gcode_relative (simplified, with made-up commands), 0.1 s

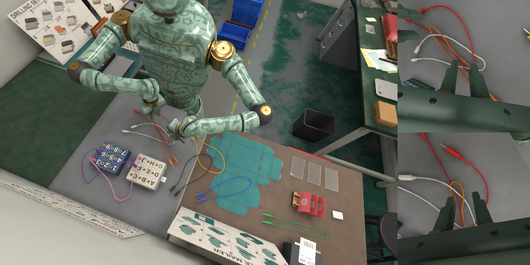R 358 12 72, 0 -1 -100, -87 50 0, 30. L 420 133 75, -11 -51 -86, 18 84 -52, 21. Base. Camera 760 351 875, -44 -11 -89, -36 93 6

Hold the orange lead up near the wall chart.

T1 G91 G1 X1.4 Y-1.3 Z-11.0 A0.0 B0.0 C0.5 S13.3
T2 G91 G1 X-0.7 Y-0.6 Z-9.0 A0.0 B0.0 C0.0 S0.0
